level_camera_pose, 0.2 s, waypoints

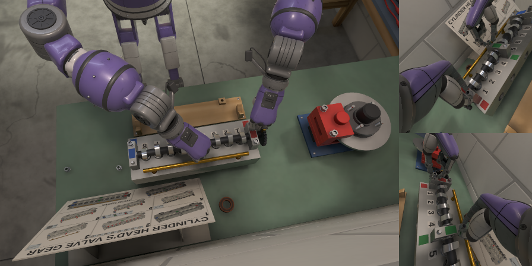R 9 706 223, 0 100 0, 88 0 -47, 8, tips 17 30 124, 16 60 126, 7 45 63, -10 43 56. L 175 706 308, 0 100 0, 26 0 97, 8, tips 16 -30 124, 16 -61 126, 6 -45 63, -10 -43 56. Base. Camera 868, 2 93 36, 100 -3 0
R502677306500600500588500453008t500500500i500500500m500500500r500500500 L544676327500600500526500597008t500500500i500500500m500500500r500500500 B500500500

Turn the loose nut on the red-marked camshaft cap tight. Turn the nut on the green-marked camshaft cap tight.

R502676306500600500588500453008t499501500i499504499m500498504r500498505 L544676327500600500526500597009t499500500i499497500m500503506r500501505
